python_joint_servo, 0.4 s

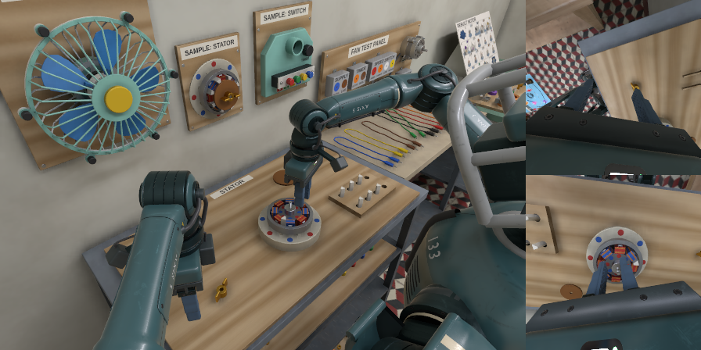R joints 117 15 -103 91 -64 85 52, 437 -14 125, -1 0 -100, -32 95 1, 23. L joints 143 68 -123 114 -67 98 102, 371 329 158, 0 0 -100, 87 -50 0, 70. Torso joints 294. Base. Camera 39 463 642, 60 -54 -59, -67 -74 -1
right.servo_j([2.035, 0.269, -1.797, 1.581, -1.117, 1.479, 0.912])
right.gripper.move(0.023)
left.servo_j([2.488, 1.195, -2.147, 1.986, -1.175, 1.716, 1.772])
left.gripper.move(0.070)
torso.move(0.294)
base.move(0.000, 0.000, 0.000)

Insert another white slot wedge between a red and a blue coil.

right.servo_j([2.105, 0.592, -1.855, 1.841, -1.130, 1.486, 0.972])
left.servo_j([2.488, 1.196, -2.147, 1.988, -1.176, 1.716, 1.773])
